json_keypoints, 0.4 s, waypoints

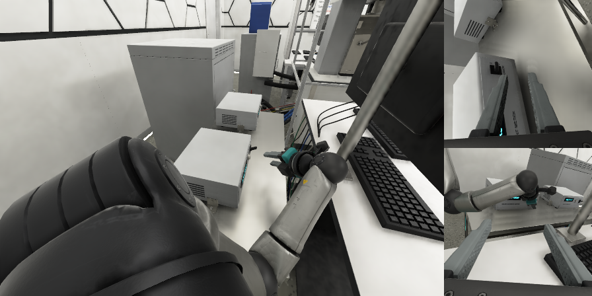R 423 -38 955, -25 95 -17, 95 27 14, 80. L 414 375 849, 16 81 -56, 39 -57 -72, 30. Camera 52 76 1226, 39 70 -60, 87 -49 0
{"right": {"points": [453.4, -152.4, 975.1, 375.9, -51.6, 948.0, 471.0, -24.2, 962.5]}, "left": {"points": [395.2, 277.3, 916.5, 423.5, 360.4, 831.0, 404.1, 389.1, 867.1]}}

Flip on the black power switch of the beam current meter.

{"right": {"points": [453.4, -152.4, 975.5, 376.0, -51.6, 948.4, 471.0, -24.2, 962.9]}, "left": {"points": [393.7, 238.7, 936.3, 432.4, 307.4, 833.0, 393.6, 364.9, 905.1]}}
